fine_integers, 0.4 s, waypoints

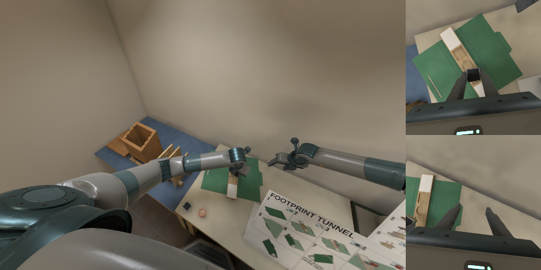R 680 -225 117, 33 11 -94, 13 -99 -7, 76. L 573 -9 81, 28 -9 -96, -30 -95 0, 40. Base. Camera 132 28 812, 65 25 -72, 36 -93 0
68019,-22525,11695,-30035,-1754,-5178,7650,57253,-928,8085,30280,-4621,4567,3990,0,0,0

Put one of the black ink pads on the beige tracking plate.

68007,-22532,11710,-30034,-1754,-5179,7650,64811,410,7981,31125,688,4765,72,11,3,2
